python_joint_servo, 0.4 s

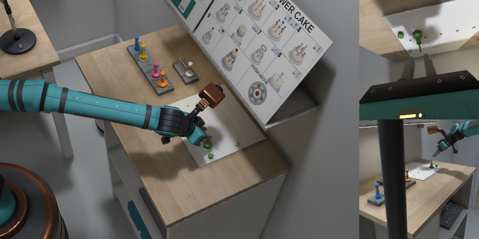R joints 30 10 94 33 42 -50, 814 -339 104, 68 3 -74, -4 100 0, 25. Camera 226 -1099 1415, 33 52 -79, 87 -48 4
arm.servo_j([0.521, 0.180, 1.647, 0.570, 0.737, -0.878])
arm.gripper.move(0.025)

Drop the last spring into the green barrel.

arm.servo_j([0.475, 0.381, 1.363, 0.291, 0.920, -0.584])
